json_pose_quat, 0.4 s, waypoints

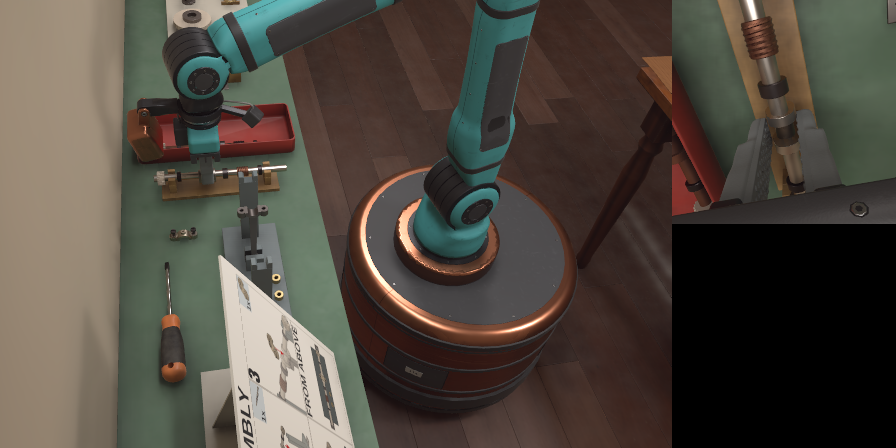R 642 17 881, 0 0 -100, 17 99 0, 20. Camera 783 827 1684, -29 -59 -75, -93 36 8
{"arm": {"position": [0.642, 0.017, 0.881], "rotation": [0.001, -0.085, -0.996, 0.001], "gripper": 0.020}}

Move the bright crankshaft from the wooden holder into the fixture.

{"arm": {"position": [0.642, 0.017, 0.896], "rotation": [0.001, -0.085, -0.996, -0.003], "gripper": 0.000}}
